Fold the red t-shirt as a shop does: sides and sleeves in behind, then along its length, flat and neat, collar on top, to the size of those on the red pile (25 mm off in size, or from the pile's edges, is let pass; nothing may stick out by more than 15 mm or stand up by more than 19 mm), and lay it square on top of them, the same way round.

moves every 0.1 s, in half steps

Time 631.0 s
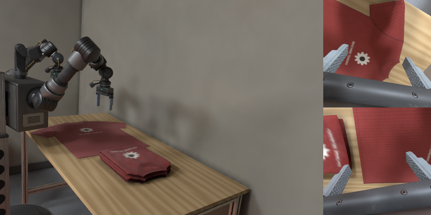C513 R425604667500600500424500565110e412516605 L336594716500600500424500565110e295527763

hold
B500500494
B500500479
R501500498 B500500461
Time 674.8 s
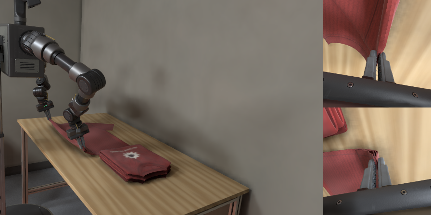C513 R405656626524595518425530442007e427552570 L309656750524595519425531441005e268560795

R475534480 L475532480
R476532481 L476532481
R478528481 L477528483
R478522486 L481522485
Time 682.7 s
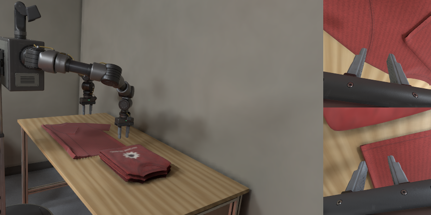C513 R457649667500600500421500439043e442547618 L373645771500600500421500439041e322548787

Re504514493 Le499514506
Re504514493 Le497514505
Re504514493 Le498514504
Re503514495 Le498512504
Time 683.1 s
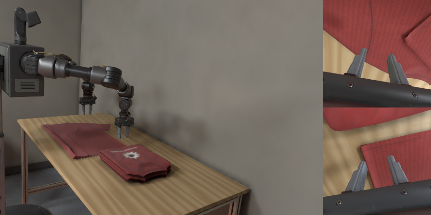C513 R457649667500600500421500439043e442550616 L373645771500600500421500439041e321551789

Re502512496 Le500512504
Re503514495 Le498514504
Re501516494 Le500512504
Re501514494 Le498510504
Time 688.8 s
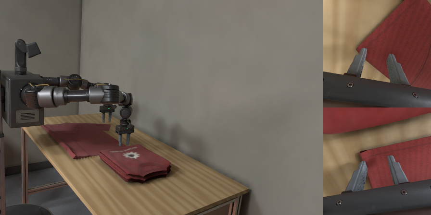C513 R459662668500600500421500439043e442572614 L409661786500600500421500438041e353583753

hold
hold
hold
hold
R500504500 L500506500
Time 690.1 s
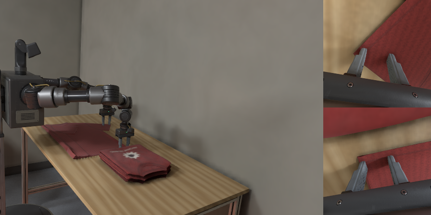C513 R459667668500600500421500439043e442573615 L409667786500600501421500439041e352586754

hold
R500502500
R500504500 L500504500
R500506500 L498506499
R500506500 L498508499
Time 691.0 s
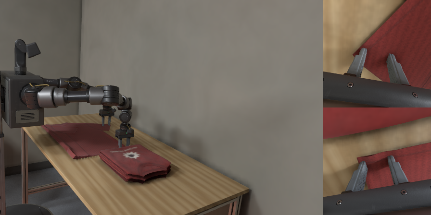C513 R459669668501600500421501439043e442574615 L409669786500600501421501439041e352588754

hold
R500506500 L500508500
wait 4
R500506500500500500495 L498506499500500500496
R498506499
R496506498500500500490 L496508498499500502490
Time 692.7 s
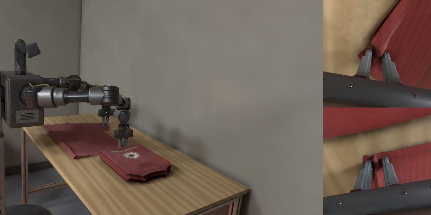C513 R457669667501600500421501439022e442574614 L407669785500600500421501439022e351585757

R497506496 L496506495
R497506496500500500495 L496506495499500502495
R496506495 L495508497
R496506495500500500497 L496506495500500500497
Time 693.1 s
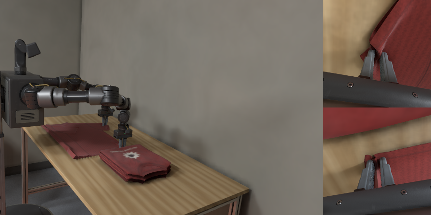C513 R457669666501600500421501439013e442574613 L406669784500600500421501439013e350584759

R496506495 L494506494
R496506495499500502497 L495508497499500502497
R496506495 L495506497
R497506496500500500495 L497506496500502500495
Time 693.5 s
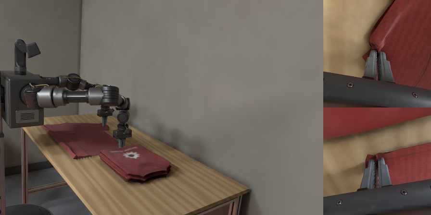C513 R456669666500600500421500439007e442574612 L405669784500600500421500439005e348583761

hold
L498508499
L498508499499500502500
hold
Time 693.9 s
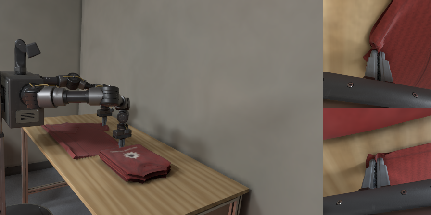C513 R456669666501600500421501439003e442574612 L405669784501600500421501439003e348582762

hold
hold
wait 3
L498500499
R499502497 L498492499
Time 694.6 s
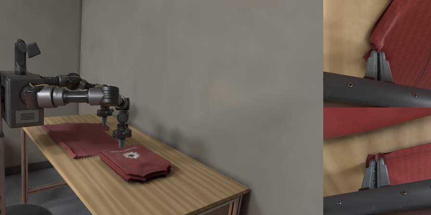C513 R456669666501600500421501439003e442574612 L405669783501600500421500439003e348582762

R499498497 L497480496
R499494497 L496468495
R496488498499500502500 L492458494500498500500
R496484498 L490452493
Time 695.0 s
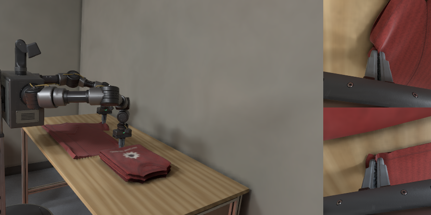C513 R455667665500600500421500439003e442573611 L404663782500600500421500439003e346577764

R496482498 L487450491
R497484496 L485452490
R497486496 L483456489499500502500
R495486497 L484456487
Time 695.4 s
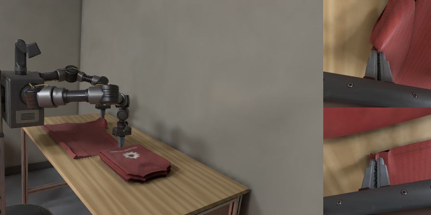C513 R455664665500600500421500439003e442571610 L401652780500600500421500439003e342569768

R495486497501500498500 L481456485
R496486495502500496500 L477458483e476454515
R494486494502500496500 L474458481e471452516
R492486494505500496500 L471460478e469454515
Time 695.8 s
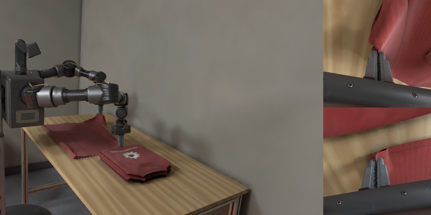C513 R454661664501600501421501439003e442570608 L397645777500600500421500439003e337559771

R492488494505502496500 L469462477e470456513
R494490494 L468466476e470460513
R494490494502500496500 L468470476500500500500
R492490494503500495500 L466476475e470470513
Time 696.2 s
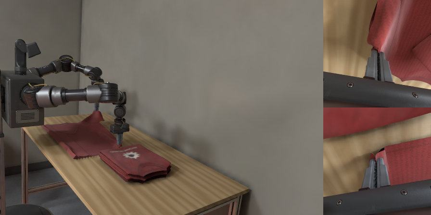C513 R452659663504600503421505439003e441568604 L390636772500600500421500439003e330551775

R490490493506500494500 L465478472501500498500e467464512
R491490491506500494500 L463480471502500496500e466468513
R490492490506500494500 L461482470503500495500
R490492493504500493500 L460484469
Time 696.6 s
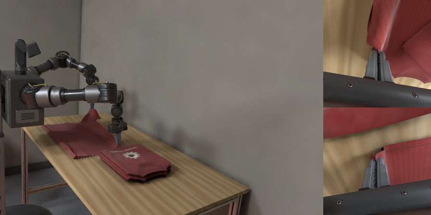C513 R450657661509599507421511439003e441568599 L382632766503600502421503439003e322544778

R490494493504500493500 L461488470502500496500
R489496492506500494500 L461492470504500497500
R489498492506500494500 L460496469505500496500
R490498490506500494500 L460500469505500496500
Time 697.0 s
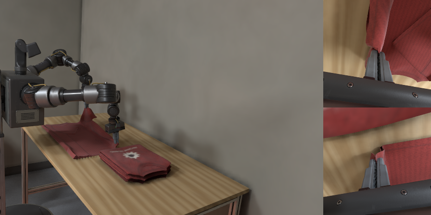C513 R448656659513599510422517440003e440568595 L374630759506600505421507439003e317542780

R489500492506500494500 L461506470503500495500
R490500493506500494500 L463510471503500495500
R492500494504500493500 L468512476502500496500
R492500494504500493500 L473512479502500496500
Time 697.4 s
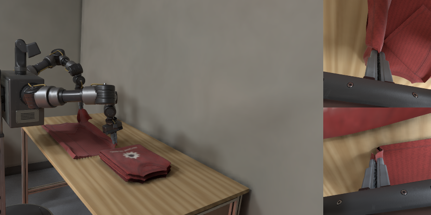C513 R446656657518597514423523441003e440569591 L366632753509599507422512439003e313542782

R494502494 L481510485
R497502496501500498500 L487506491501500498500
R498500499 L494504494
hold
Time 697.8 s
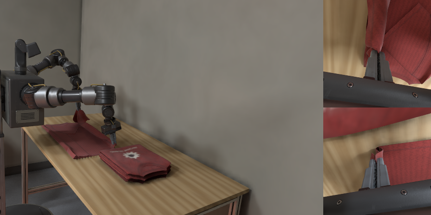C513 R445656657520597515423525441003e440569590 L363633751511599508422514439003e313542783

R500500500 L500500500
hold
hold
hold
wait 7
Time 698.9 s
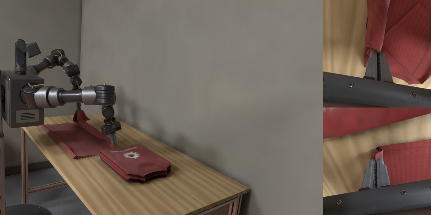C513 R445656657520597515423525441003e440569590 L363633751511599508422513439003e313542783

Re502492501 Le506490497
R500500500e501488503 Le509490500
R500502500e503488504 L500502500e511492501
Re504492502 Le510494503
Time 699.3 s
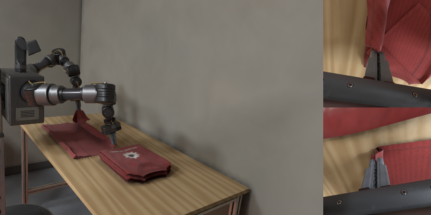C513 R445656657520597515423525441003e440567590 L363633751511599508422513439003e314541783

Re504488502 Le512490502
Re504486502 Le512490504
Re503486504 Le514490503
Re503486504 Le512490504
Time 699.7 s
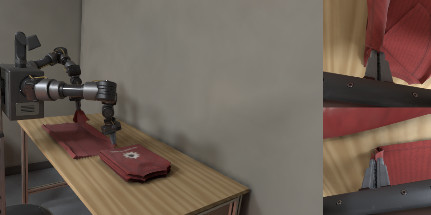C513 R445656657520597515423525441003e441564591 L363633751511599508422513439003e317538784

Re503484504 Le514490503
Re503484504 Le514492503
R500500500e502482505 Le514490503
Re502484505 Le514490503
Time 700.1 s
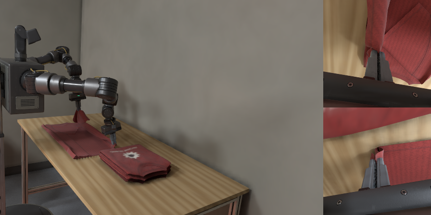C513 R445656657520597515423525441003e441561593 L363633751511599508422513439003e320536785

Re502482505 Le514490503
Re502482505 Le514490503
Re502482505 Le512490502
Re500482504 Le512490502
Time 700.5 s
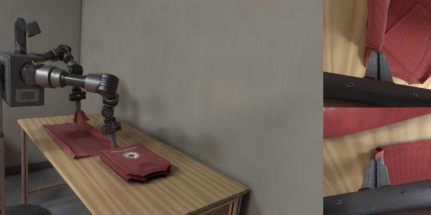C513 R445656657520597515423525441003e442557594 L363634751511599508422513439003e322534786

Re500482504 Le511492501
Re500484504 Le509492500
Re500484504 Le509492500
Re500486504 Le507494499
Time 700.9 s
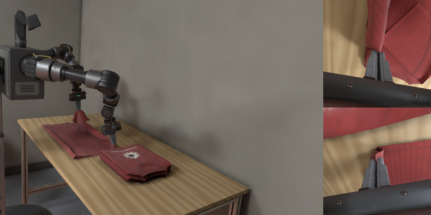C513 R445656657520597515423525441003e442554596 L363634751511599508422513439003e324532786

R500498500e498488504 L498498499e505494498
Re498488504 Le504496497
Re498488504 Le504494497
hold
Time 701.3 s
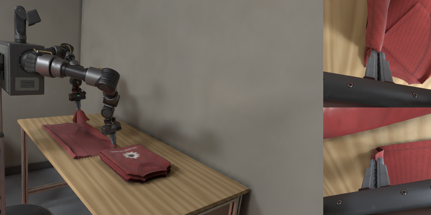C513 R445656657520597515423525441003e441551597 L363633751511599508422513439003e325531786

Re499492502 Le503496499
R498498499 L500498500
R500496500
hold
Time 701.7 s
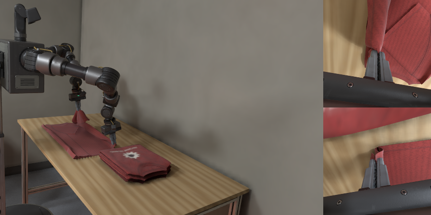C513 R445656657520597515423525441003e441550598 L363634751511599508422513439003e326530786

hold
hold
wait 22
R498500499501500498500 L496502498503500499500
R498500499502500496500 L491504495
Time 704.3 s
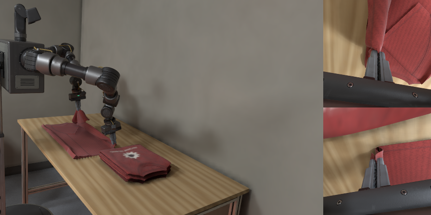C513 R445656657520597515424525441003e441550597 L363633751511599508422514439003e326530786

R497500496505500496500 L487506491504500497500
R496500495505500496500 L484508487504500493500
R493502496506500494500 L479512484506500492500
R493502496506500492500 L475516482506500492500
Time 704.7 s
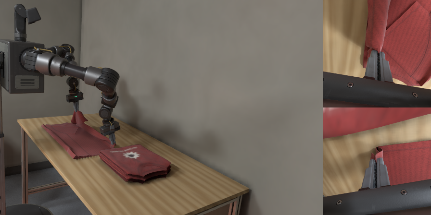C513 R444656656523595518425530442003e441551595 L360635748515598512422519440003e327532785

R494504494506500492500 L474520481506500492500
R494504494506500492500 L475520482506500492500
R493504496506500492500 L476522481506500492500
R493504496506500492500 L476522481507500490500
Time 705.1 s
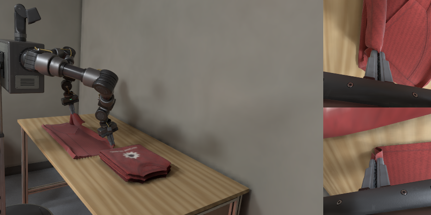C513 R443657655529593523426537443003e440553591 L354640744520597516424526441002e330537782

R493506496507500490500 L475524482507500490500
R494506494507500490500 L477526483509500491500
R494508494507500490500 L479528484509500491500
R496508495507500490500 L479530484507500490500
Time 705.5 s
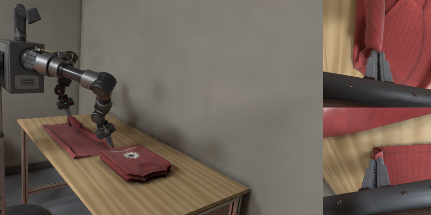C513 R442659654535590527429544445003e438556587 L349645741527594522426535443002e336545776

R493508496507500490500 L479532484507500490500
R493508496507500490500 L479532484506500492500
R494508494507500490500 L481532485506500494500
R496508495506500492500 L484532487505500496500
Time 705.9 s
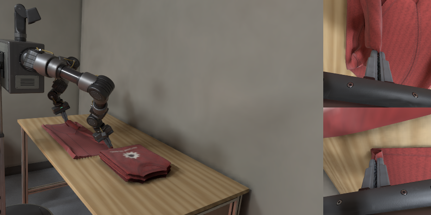C513 R440660653541586532432552448003e436560583 L345652737532591526428541444002e342555767

R495508497506500494500 L484532487505500496500
R495510497505500496500 L483534489e514538462
R496508498505500496500e488518484 L487530491502500496500e512530465
R497506496503500495500e487520482 L490526493502500496500e513522468
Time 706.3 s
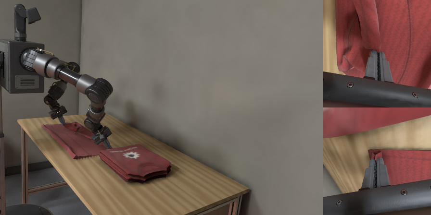C513 R439662653544583534434556449003e435563580 L342659735535590528429544445002e345563759

R497504496503500495500 L492518494e511514472
R498502499 L495512497e511502476
Le507498488
hold
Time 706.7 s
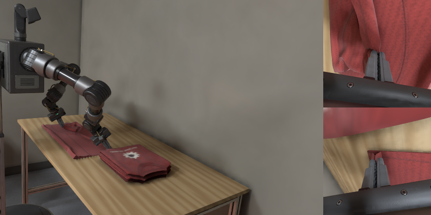C513 R439663652545582535435558450003e433566578 L341662734535589528430545445002e347564755

hold
hold
R500500500 L498500499
R500500500500500500522 L498500499500500500522
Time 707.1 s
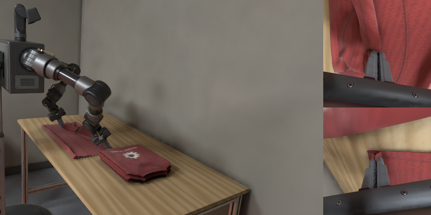C513 R439663652545582535435558450003e433566578 L341662734535589528430545445002e347564755

R499502502497500505500 L498500499498500504500
R497500501493500510500 L498500499494500506500
R498500499492500511500 L497500501493500510500
R498500499489500512538 L498500499490500510540e462490559
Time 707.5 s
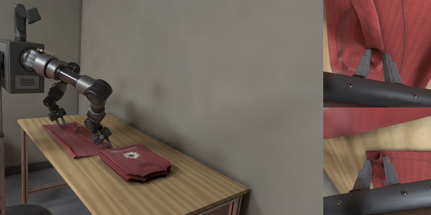C513 R439663652541585532432552448025e435564580 L340662734531591526428540444024e345562760

R500500500488500514500 L499500497490500510540e458496561
R498500499488500514500 L498500499490500510527e459496555
R498500499488500514500 L500498500490500510500e460496549
R499500497487500516500 L502498501489500512500
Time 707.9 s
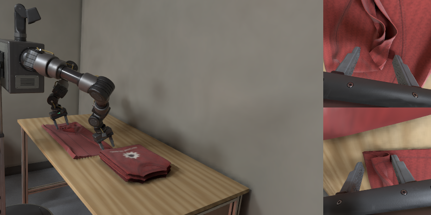C513 R439663652532591525428541444056e437561586 L340662733524595519425530441065e336561772

R501498498487500516500 L502500501491500513500e465500540
R500498500487500516500 L502498501491500513500
R498500499487500516500 L501498503491500513500e471500530
R500500500490500515500 L504498502490500510500
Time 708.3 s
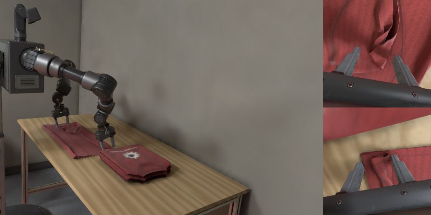C513 R439663652521596516424527441056e439558592 L341662734515598512422519440065e330561779

R500500500492500511500 L502498501494500508500
Le491502509
hold
hold
